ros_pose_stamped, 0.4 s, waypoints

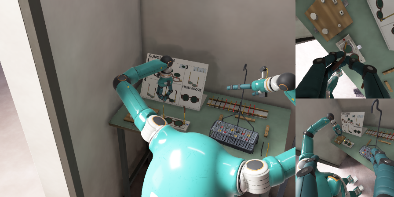R 335 -30 483, 23 78 -58, 78 -51 -37, 126, tips 0 -75 146, 12 74 147, -12 74 147. L 436 457 181, -7 1 -100, 90 -42 -7, 0, tips 0 6 144, 12 -9 147, -12 -3 144. Base. Camera -856 -442 1312, 64 50 -58, 60 -80 -3
right_pose: {position: {x: 0.3352, y: -0.0295, z: 0.4830}, orientation: {x: -0.817, y: -0.351, z: -0.292, w: 0.352}}
right_gripper: {position: 0.1261}
right_thumb: {thumb_x: 0.0000, thumb_y: -0.0749, thumb_z: 0.1456}
right_index: {index_x: 0.0115, index_y: 0.0736, index_z: 0.1467}
right_middle: {middle_x: -0.0115, middle_y: 0.0736, middle_z: 0.1467}
left_pose: {position: {x: 0.4356, y: 0.4568, z: 0.1811}, orientation: {x: -0.843, y: -0.537, z: 0.027, w: 0.022}}
left_gripper: {position: 0.0000}
left_thumb: {thumb_x: 0.0000, thumb_y: 0.0062, thumb_z: 0.1442}
left_index: {index_x: 0.0115, index_y: -0.0094, index_z: 0.1470}
left_middle: {middle_x: -0.0115, middle_y: -0.0026, middle_z: 0.1441}
base: {forward: 0.0000, left: 0.0000, turn_left: 0.000}

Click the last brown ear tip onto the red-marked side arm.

right_pose: {position: {x: 0.3350, y: -0.0291, z: 0.4831}, orientation: {x: -0.817, y: -0.351, z: -0.292, w: 0.352}}
left_pose: {position: {x: 0.4360, y: 0.4566, z: 0.1734}, orientation: {x: -0.841, y: -0.541, z: 0.027, w: 0.021}}
left_thumb: {thumb_x: 0.0000, thumb_y: -0.0022, thumb_z: 0.1408}
left_index: {index_x: 0.0115, index_y: 0.0031, index_z: 0.1415}
left_middle: {middle_x: -0.0115, middle_y: 0.0007, middle_z: 0.1426}
base: {forward: 0.0001, left: 0.0000, turn_left: 0.000}
